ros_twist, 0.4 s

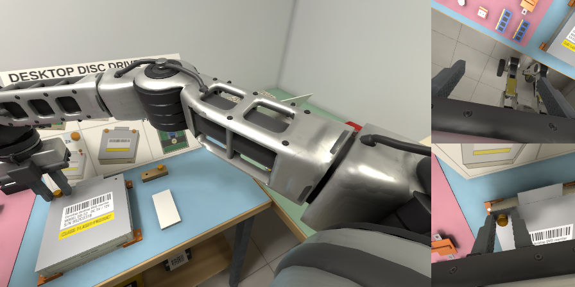R 528 51 56, 0 0 -100, -24 -97 0, 24. L 371 253 256, 0 0 -100, 0 -100 0, 110. Head -40 38. Camera 106 -55 393, 60 -51 -62, -64 -77 0

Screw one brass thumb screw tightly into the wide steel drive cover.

right_twist: {linear: {x: -0.001, y: 0.001, z: 0.000}, angular: {x: 0.00, y: 0.00, z: 1.92}}
right_gripper: {position: 0.008}
left_twist: {linear: {x: 0.000, y: 0.000, z: 0.000}, angular: {x: 0.00, y: 0.00, z: 0.00}}
left_gripper: {position: 0.110}
head: {pan: 0.00, tilt: 0.00}
